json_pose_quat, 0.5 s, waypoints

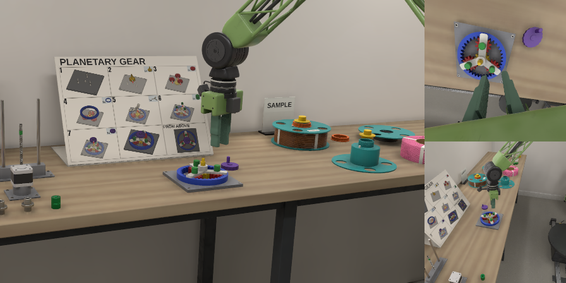R 877 51 91, 0 0 -100, -4 -100 0, 26. Base. Camera -38 1381 521, 56 -79 -25, -81 -59 6
{"arm": {"position": [0.877, 0.051, 0.091], "rotation": [0.001, 1.000, -0.018, 0.001], "gripper": 0.026}, "base": [0.000, 0.000, 0.000]}

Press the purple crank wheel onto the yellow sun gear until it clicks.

{"arm": {"position": [0.915, -0.061, 0.043], "rotation": [0.001, 0.983, 0.183, -0.001], "gripper": 0.059}}
